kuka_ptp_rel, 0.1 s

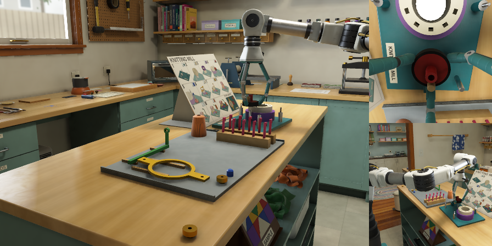R joints 107 71 -92 79 -87 100 51, 548 -468 99, -1 2 -100, -74 67 2, 54, tips 0 -32 199, 29 17 199, -29 17 199. Torso joints 277. Camera 278 780 311, 39 -89 -23, -92 -39 -1

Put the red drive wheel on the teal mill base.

PTP_REL {A1 -0.10, A2 0.04, A3 0.01, A4 0.02, A5 -0.02, A6 -0.10, A7 -0.02}
GRIP(39.0)
